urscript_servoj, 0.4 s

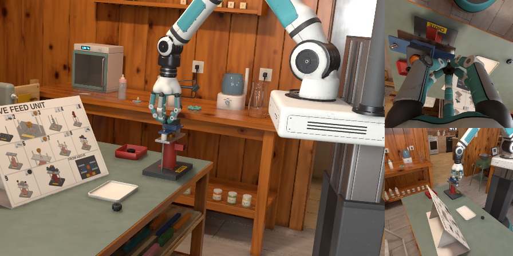R joints 30 33 107 0 40 -69, 506 -258 216, 0 0 -100, 78 62 0, 22, tips 0 -20 145, 18 -6 145, 12 15 146, -11 15 145, -18 -7 146. Torso joints 810. Camera 313 1421 565, 6 -97 -22, -99 -7 8
servoj([0.5265, 0.5728, 1.8695, 0.0003, 0.7000, -1.1969])
rq_move(219)
set_thumb([0.000, -0.020, 0.145])
set_index([0.018, -0.006, 0.145])
set_middle([0.012, 0.015, 0.146])
set_ring([-0.011, 0.015, 0.145])
set_little([-0.018, -0.007, 0.146])
set_torso([0.810])

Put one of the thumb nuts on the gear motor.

servoj([0.5264, 0.5946, 1.8699, -0.0001, 0.6765, -1.2038])
rq_move(243)
set_thumb([0.000, -0.005, 0.137])
set_index([-0.001, 0.002, 0.133])
set_middle([0.001, -0.001, 0.134])
set_ring([0.000, -0.001, 0.134])
set_little([0.002, -0.003, 0.134])
